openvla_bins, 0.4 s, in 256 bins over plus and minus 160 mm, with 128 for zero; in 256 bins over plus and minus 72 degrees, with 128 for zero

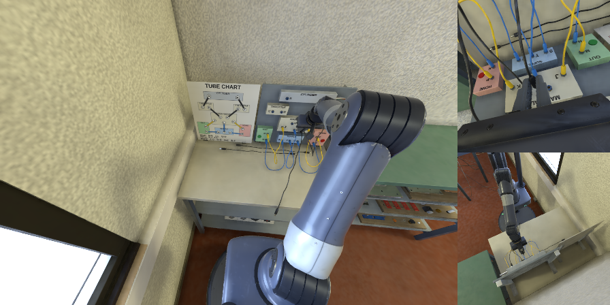R 370 -118 776, 5 20 98, -100 -7 6, 11. Camera 1486, 0 -66 -75

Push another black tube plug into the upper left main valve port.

136 128 134 128 128 128 0
